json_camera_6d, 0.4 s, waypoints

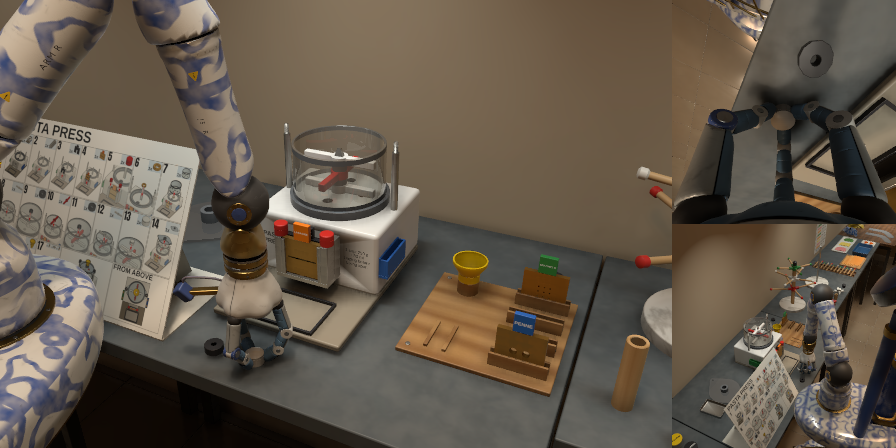R -120 191 975, 1 87 49, 45 -44 78, 20, tips 0 -19 145, 14 9 145, -16 9 145. Base. Camera 654, -2 -88 -48
{"arm": {"position": [-0.120, 0.191, 0.975], "rotation": [-0.893, -0.211, 0.398, 0.451, -0.438, 0.778], "gripper": 0.020, "thumb": [0.000, -0.019, 0.145], "index": [0.014, 0.009, 0.145], "middle": [-0.016, 0.009, 0.145]}, "base": [0.000, 0.000, 0.000]}

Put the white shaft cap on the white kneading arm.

{"arm": {"position": [-0.120, 0.184, 0.972], "rotation": [-0.893, -0.211, 0.398, 0.451, -0.438, 0.778], "gripper": 0.005, "thumb": [0.000, 0.006, 0.131], "index": [-0.016, -0.010, 0.121], "middle": [0.014, -0.008, 0.122]}, "base": [0.000, 0.000, 0.000]}
